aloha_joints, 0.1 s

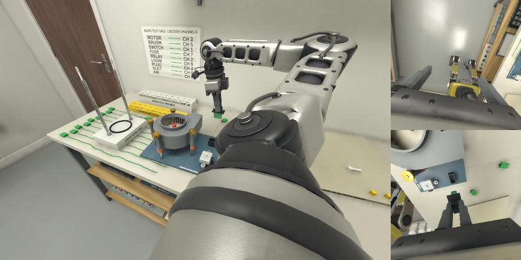R joints 60 116 -61 101 -81 100 -14, 194 -575 218, -21 -1 -98, 4 -100 0, 15. L joints 155 41 -111 105 -38 102 -119, 301 165 442, 0 0 -100, 0 -100 0, 110. Torso joints 408. Base. Head -66 38. Camera 77 -79 494, 32 -72 -62, -91 -41 0
[2.712, 0.712, -1.929, 1.841, -0.659, 1.784, -2.071, 1.00, 1.044, 2.017, -1.072, 1.769, -1.406, 1.746, -0.244, 0.13, 0.408, 0.000, 0.000, 0.000, -1.153, 0.662]

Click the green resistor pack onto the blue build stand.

[2.711, 0.713, -1.930, 1.840, -0.660, 1.783, -2.072, 1.00, 1.044, 2.016, -1.071, 1.769, -1.406, 1.747, -0.242, 0.00, 0.408, -0.001, 0.000, 0.000, -1.152, 0.662]
